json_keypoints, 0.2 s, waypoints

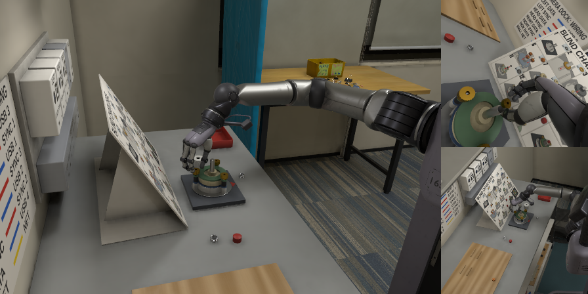R 442 -464 81, 11 1 -99, 98 19 11, 26, tips 13 20 105, 20 58 105, 5 58 105, -8 34 54. Base. Camera 872 262 546, -51 -74 -43, -83 56 4
{"arm": {"points": [428.4, -465.1, 200.7, 419.3, -468.0, 78.9, 463.9, -459.2, 84.0], "thumb": [13.1, 19.9, 104.6], "index": [20.2, 58.3, 105.1], "middle": [5.4, 58.3, 105.4], "ring": [-8.2, 34.0, 54.1]}, "base": [0.0, 0.0, 0.000]}

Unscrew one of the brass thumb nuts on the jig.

{"arm": {"points": [428.8, -458.3, 200.6, 420.7, -456.8, 78.6, 465.1, -470.5, 84.4], "thumb": [13.0, 19.5, 104.6], "index": [19.8, 58.9, 105.1], "middle": [4.5, 58.4, 105.4], "ring": [-8.2, 33.9, 55.3]}, "base": [-0.1, 0.0, 0.000]}
